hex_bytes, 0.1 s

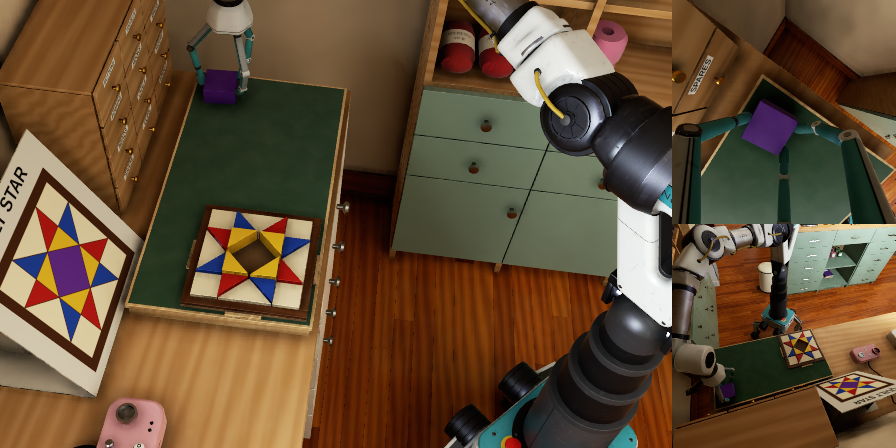R -137 1100 1208, 0 100 1, 100 0 -3, 59, tips 0 -60 200, 20 12 200, -20 12 199. Base. Camera 1165, 5 79 61, 100 -6 0

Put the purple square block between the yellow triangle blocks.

7FF8047EC800800800BE3800800800800800800800800800800800800
